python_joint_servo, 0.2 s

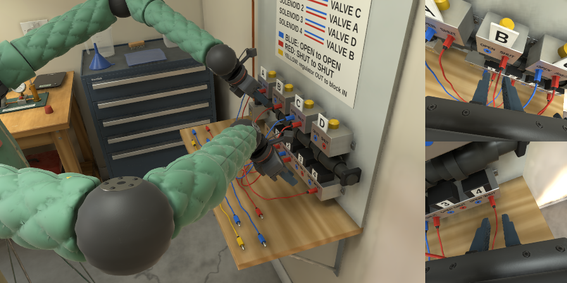R joints 104 45 -117 104 -126 59 -97, 907 -245 129, 63 -8 -77, -14 -99 -1, 23. L joints 111 23 -112 95 66 -69 89, 926 8 258, 64 9 -77, 15 -99 0, 23. Torso joints 645. Base. Camera 519 -927 757, 20 82 -54, 96 -29 -7
right.servo_j([1.810, 0.780, -2.038, 1.816, -2.207, 1.027, -1.697])
right.gripper.move(0.023)
left.servo_j([1.933, 0.400, -1.959, 1.665, 1.152, -1.198, 1.547])
left.gripper.move(0.023)
torso.move(0.645)
base.move(0.000, 0.000, 0.000)

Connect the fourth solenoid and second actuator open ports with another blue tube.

right.servo_j([1.856, 0.784, -2.016, 1.906, -2.179, 1.222, -1.533])
left.servo_j([1.940, 0.381, -1.961, 1.690, 1.160, -1.326, 1.716])
